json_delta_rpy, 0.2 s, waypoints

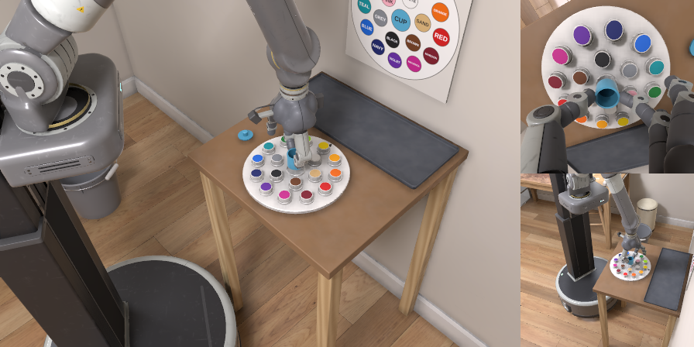R 515 35 874, 0 2 -100, -7 100 2, 34, tips 0 -30 175, 30 95 177, 0 28 177, -30 95 176. Base. Camera 313 -786 1687, 10 69 -72, 98 -21 -7

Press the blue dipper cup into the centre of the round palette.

{"arm": {"position": {"x": 0.9, "y": 0.0, "z": -13.1}, "rotation": {"roll": 0.0, "pitch": 0.1, "yaw": 0.0}, "grip": 0.12, "thumb": {"thumb_x": 0.0, "thumb_y": 22.5, "thumb_z": -8.0}, "index": {"index_x": 0.0, "index_y": 2.0, "index_z": -1.5}, "middle": {"middle_x": 0.0, "middle_y": -33.5, "middle_z": -14.0}, "ring": {"ring_x": 0.0, "ring_y": 2.0, "ring_z": -0.5}}, "base": {"forward": 0.1, "left": 0.0, "turn_left": 0.0}}
